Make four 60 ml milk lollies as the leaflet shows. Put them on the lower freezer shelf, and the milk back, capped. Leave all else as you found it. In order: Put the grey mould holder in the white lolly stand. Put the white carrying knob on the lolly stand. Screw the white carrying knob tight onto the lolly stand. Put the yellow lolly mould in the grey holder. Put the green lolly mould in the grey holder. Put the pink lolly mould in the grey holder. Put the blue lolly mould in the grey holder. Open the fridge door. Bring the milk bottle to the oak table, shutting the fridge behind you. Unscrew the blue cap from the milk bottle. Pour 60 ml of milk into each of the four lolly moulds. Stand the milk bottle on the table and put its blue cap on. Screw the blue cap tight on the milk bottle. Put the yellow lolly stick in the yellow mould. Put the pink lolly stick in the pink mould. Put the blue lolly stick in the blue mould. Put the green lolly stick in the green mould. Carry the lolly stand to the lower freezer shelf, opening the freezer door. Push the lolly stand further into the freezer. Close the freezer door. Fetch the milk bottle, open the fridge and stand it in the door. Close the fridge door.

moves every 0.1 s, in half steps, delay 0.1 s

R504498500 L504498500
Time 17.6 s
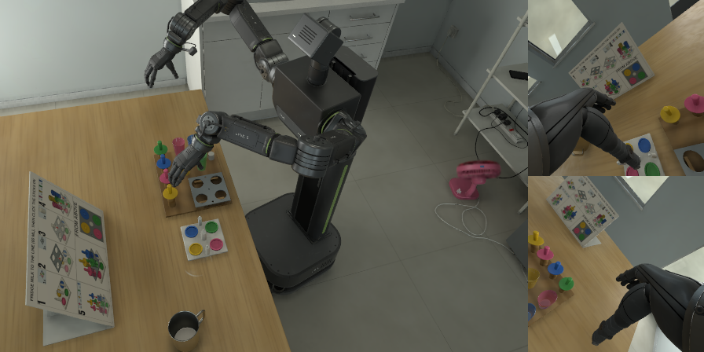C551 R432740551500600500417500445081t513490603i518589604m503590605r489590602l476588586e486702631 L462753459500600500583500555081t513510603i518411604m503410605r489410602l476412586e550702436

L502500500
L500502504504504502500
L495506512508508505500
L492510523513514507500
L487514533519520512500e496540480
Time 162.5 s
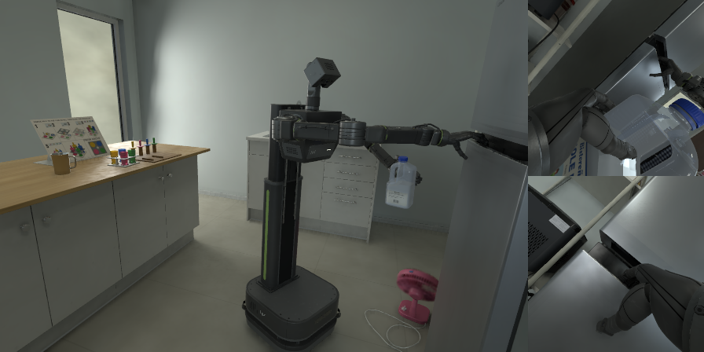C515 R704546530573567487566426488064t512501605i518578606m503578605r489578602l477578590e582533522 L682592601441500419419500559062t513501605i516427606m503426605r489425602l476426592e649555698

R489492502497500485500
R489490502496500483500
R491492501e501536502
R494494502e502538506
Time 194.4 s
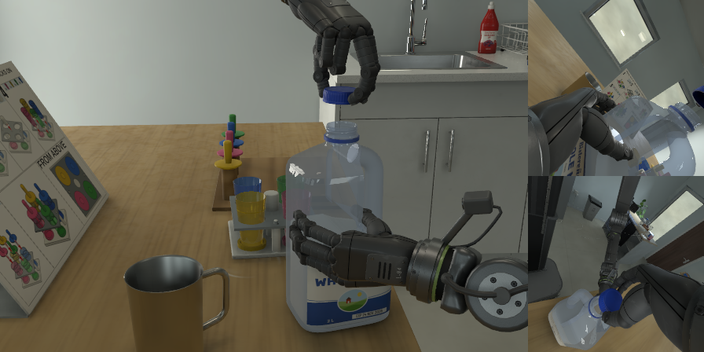C519 R519532411500600500565500424034t511515604i520562606m505562605r491536547l482535543e529472494 L515566402463487592593496537061t508500605i518426606m504425605r490424602l477425592e618544350

hold
hold
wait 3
R504500499t503519496
Ll500499500
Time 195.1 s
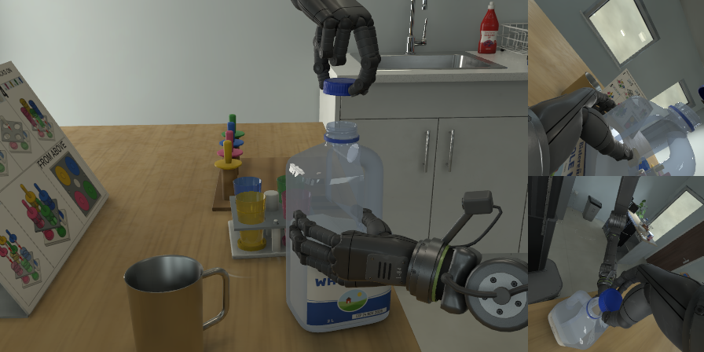C519 R519530411500600500565500424034t512515604i520562606m505562605r491536547l482535543e529471494 L515566402463487592593496537061t508500605i518426606m504425605r490424602l477424591e618544350

hold
hold
L502496502502500498500m500512498l500503501
hold
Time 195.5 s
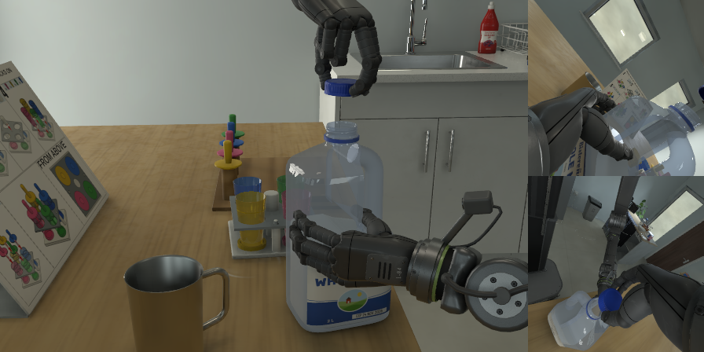C519 R519530411500600500565500424034t513515605i520563606m505562605r491536547l482535543e529471494 L515566402463487592593496537061t508500605i518426606m504425605r490424602l477423591e618544350

hold
L502498502
L502496502502500498500t499462495
hold
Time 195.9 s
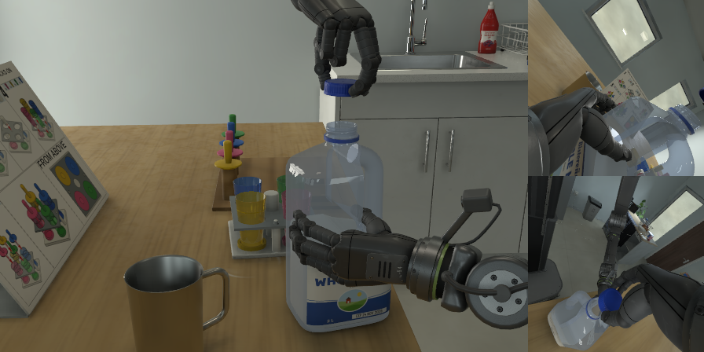C519 R519530411500600500565500424034t513515605i520563606m505562605r491536547l482535543e529471494 L515566402462487592593493537061t505500604i517426606m503425605r490424602l477424591e618544350

hold
L502496502
Lt502462495
L504498501497500505500
L504504501495500507500
L504510501492500510500t501479500i500512499m500507499r500503500l500501500
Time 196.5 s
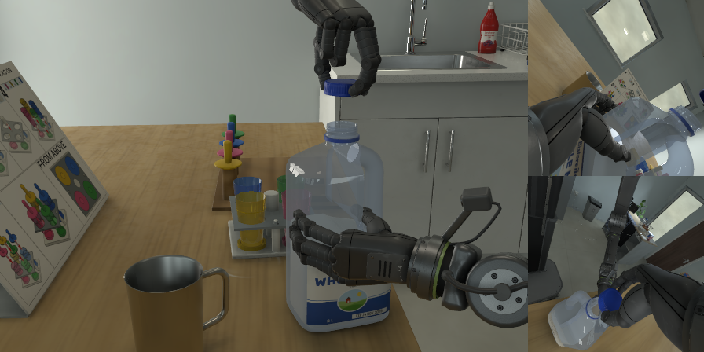C519 R519530411500600500565500424034t513515605i520563606m505562605r491536547l482535543e529471494 L515566402462486592593493537061t505500604i517427606m503425605r490424602l477424591e618544350

Lt499498500i500501500m500501500r500501500l500499500
Lt497501500i500499500m500499500r500499500
Lt495502499m500499500r500498500l500498499
Lt495502500i500499501m500498500r500497500l500498499
Lt495502499i500499500m500498500r500497500l500497499
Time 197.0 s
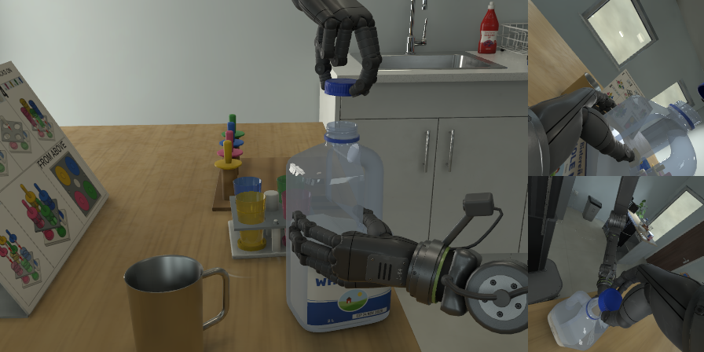C519 R520530411500600500565500424034t513515605i520563606m505562605r491536547l482535543e529471494 L515567402463488592593497537068t509503605i518423606m503423606r490422602l478423591e618544351

Lt498505499i500492500m500491500r500493500l499493497
Lt500505499m500492500
Lt502506498i500494499
Lt502504499
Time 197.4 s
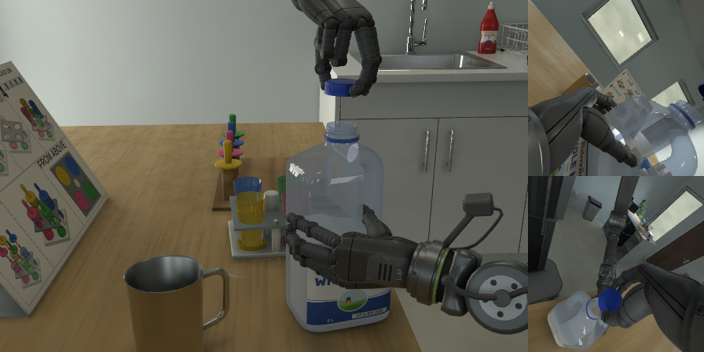C519 R519530411500600500565500424034t513515605i520563606m505562605r491536547l482535543e529471494 L515567402463488592593497537080t510508604i518415606m503415606r490415602l477418589e618544351

Lt502503499
Lt502501500
L502498502498502500500t501498501
L503500503496502501500t500496501
L501500504494504499500t500495501
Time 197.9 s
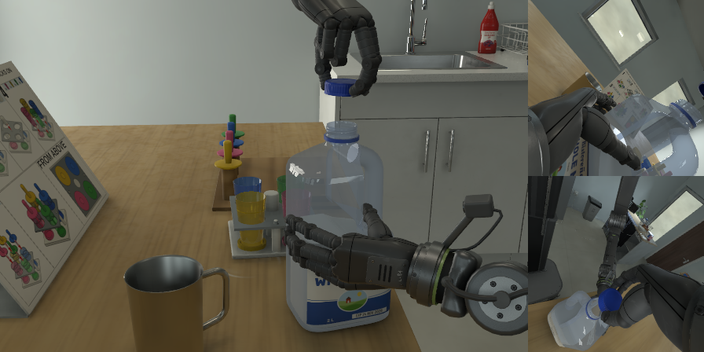C519 R519530411500600500565500424034t513515605i520563606m505562605r491536547l482535543e529471494 L515567402463489592593498537081t513511603i518414605m503414606r490415602l477417588e618544351

L500502508490508500500t500497501i500501500
L498504511485510499500
L498504511484510499500
L498504509484508501500i500505500m500504499r500504500l500505502
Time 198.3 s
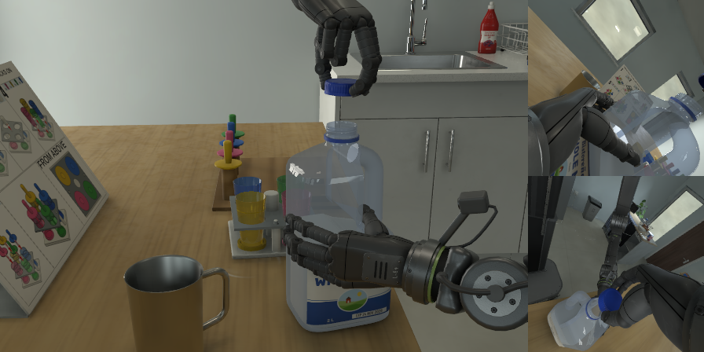C519 R520530411500600500565500424034t513515605i520563606m505562605r491536547l482535543e529471494 L515568404467495594595499533081t514509604i518415605m503414606r490415602l477417588e616543349

L500504508488506501500t498500500i500511500m500510500r500510500l500510503
L499502506i500512500m500512500r500511500l500512503
L499502506i500499500m500512500r500511500l499505501
Lt497494502i500503501m500500499r500499500l500499500
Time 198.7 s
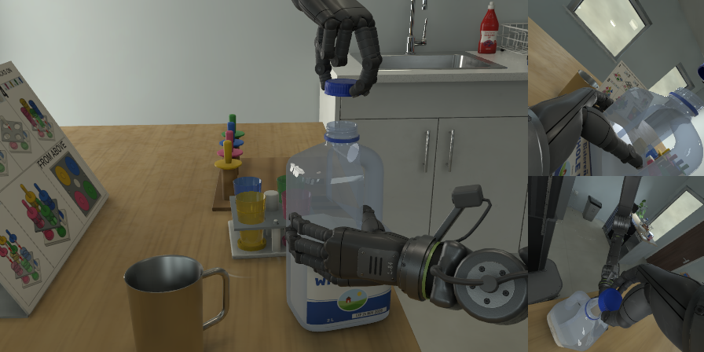C519 R519531411500600500565500424034t513515605i520563606m505562605r491536547l482535543e529471494 L514569404470501596596502530076t516513603i518423605m503425605r490425602l477427592e613541346

Lt497475505i500511501m500501500r499500500
Lt497460503i499519499m500505499r500502500l499499500
Lt497457501i499523498m500511499r500505500l499502501
Lt496466499i500525498m500512499r501506500l500504501
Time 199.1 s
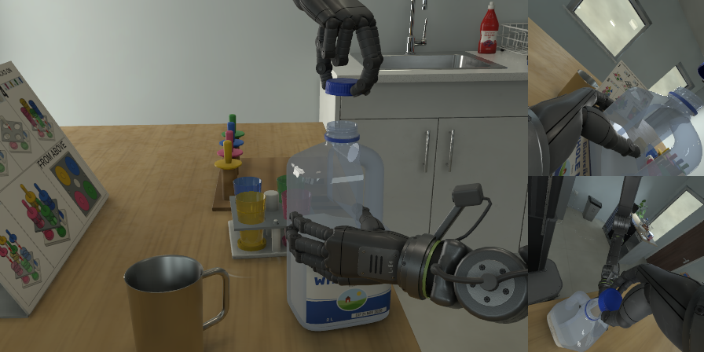C519 R520530411500600500565500424034t513515605i520563606m505562605r491536547l482535543e529471494 L515568405470501595595502530063t518499606i517423606m503423605r489423602l477424591e614541346

Lt495467498i500526497m500514499r501507500
Ll501504501
Lt494467498l501505501
hold
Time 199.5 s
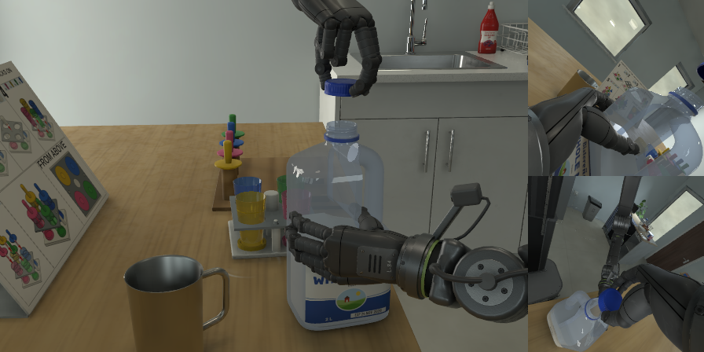C519 R519530411500600500565500424034t513515605i520563606m505562605r491536547l482535543e529471494 L514568405471501596596502529062t518499606i518424606m503424606r490423602l477425592e613541346

hold
hold
Lt493467498i500526497m501514498
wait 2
R497500507500504500500 Lt491467498l501505501
R491502516500510498500
R482506532501520496500
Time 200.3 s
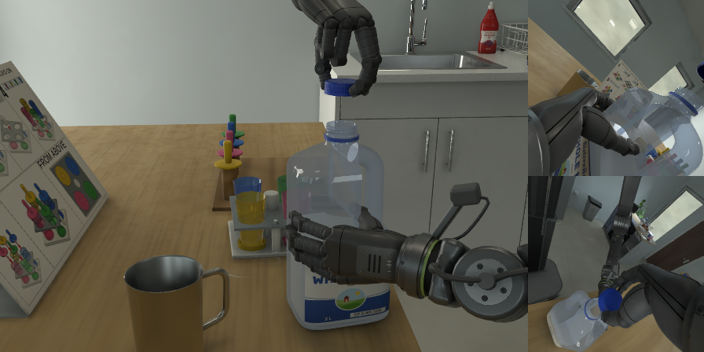C519 R519530411500600500565500424034t513515605i520563606m505562605r491536547l482535543e529471494 L514568405471501596596501529063t518499606i518424606m504424606r490423602l477425591e613541346

R474510549503530495500 L502502500
R464516569503540493500 L502496500
R455520585504550491500e521502571 L504490499e498502500
R447522595504556491500t503519495m500492498e526500574 L504480501500500500500t491468498l501506501e502496489
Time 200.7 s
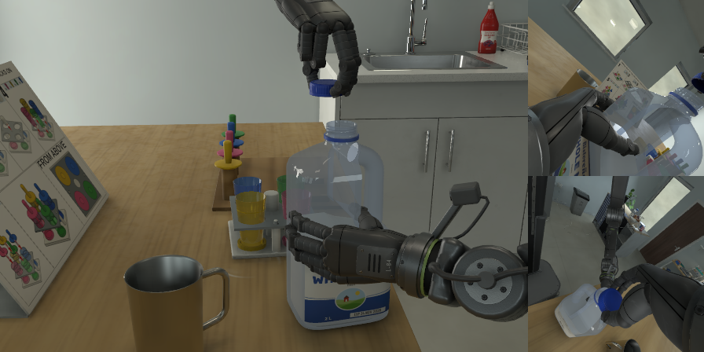C519 R515532419503600501552499414034t513515605i520563606m505562605r491536547l482535543e531472501 L514568405471501596596501529063t517499606i518424606m503424606r490423602l477425591e613541346

R444522600506560491500e530500571 L508470507502500498500e503494485
R444522602506562491500e531502567 L512464516502502491500e504490481
R446520604506562489500e531504561 L518466525505502485500e504490481
R446522604504562489500t501520495i498488497m500491498e530504555 L524472538505502476500t502467499i500523497m501513498l500510502
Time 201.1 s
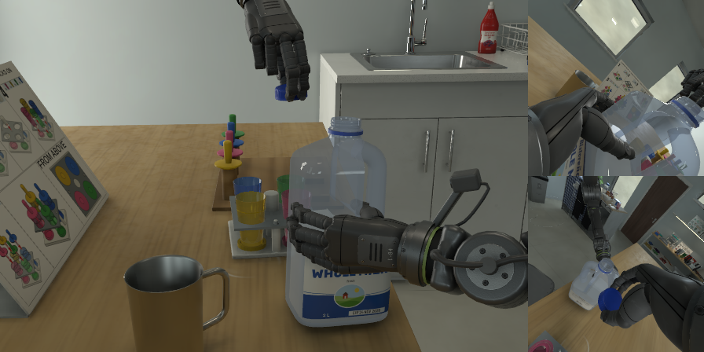C519 R504536436510599502518500402034t514516604i520563606m505562605r491536547l482535543e536472515 L515565406471502596596498529063t508500605i518426606m503424606r490422602l478423590e615541344

R446522604504562491500 L528478547507500468500t508467500i499521497m501512498l499512503
R445522604506562491500 L531484557510500463500t514466501l498513503
R445522604506562491500 L533492560512500461500t519465501i499517497m500509498r500507500
R445522604506562491500 L535498560510502459500t520464501l499511503
